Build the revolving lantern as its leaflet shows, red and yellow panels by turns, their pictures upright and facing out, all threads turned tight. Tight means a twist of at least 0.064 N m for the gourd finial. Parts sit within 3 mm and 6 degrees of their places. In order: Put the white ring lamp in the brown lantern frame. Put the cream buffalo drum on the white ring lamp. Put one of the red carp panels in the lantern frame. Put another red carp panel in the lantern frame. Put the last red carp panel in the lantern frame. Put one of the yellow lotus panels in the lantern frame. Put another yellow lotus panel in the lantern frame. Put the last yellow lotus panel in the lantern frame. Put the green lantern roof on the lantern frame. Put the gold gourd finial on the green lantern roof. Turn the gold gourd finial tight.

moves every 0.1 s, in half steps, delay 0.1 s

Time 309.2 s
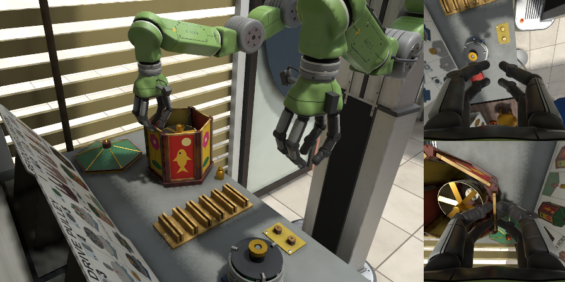C530 R460601456500600500423500437012t518486647i518515647m482515647r482486647e524549499 L543579375500600500592500539015t518515646i518484646m482485647r482515646e597544424

R478480523500504500500t500486500i500514500m500514500r500486500
R480494519500504500500i500508500m500508500
R487498514m500504500
R494498508i500501500
hold
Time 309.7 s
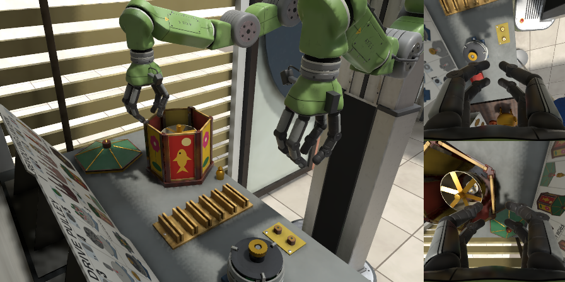C530 R456598460500600500421500438039t518472647i518527647m482528647r482472647e521547499 L543579376500600500592500539015t518515646i518484646m482485647r482515646e597544424

hold
hold
hold
hold
R502500501
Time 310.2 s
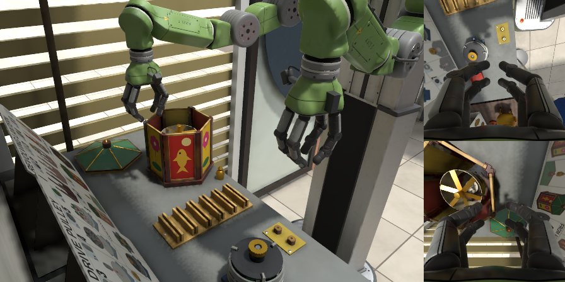C530 R456598460500600500421500438039t518472647i518528647m482528647r482472647e521547499 L543579376500600500592500539015t518515646i518484646m482485647r482515646e597544424

hold
R502498501
R502498501
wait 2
B500494503
B501483509
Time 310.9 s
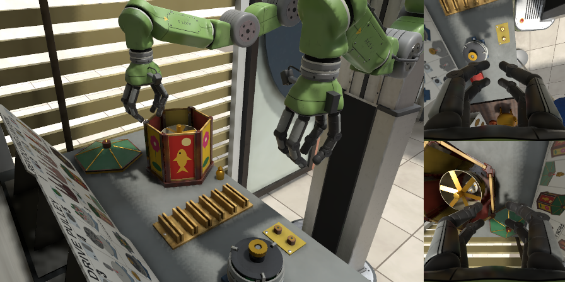C530 R456598460500600501421500438039t518472647i518528647m482528647r482472647e521547500 L544579376500600500592500539015t518515646i518484646m482485647r482515646e597544425

B503471515
B504460520
B504451525
B505445528
B505442530
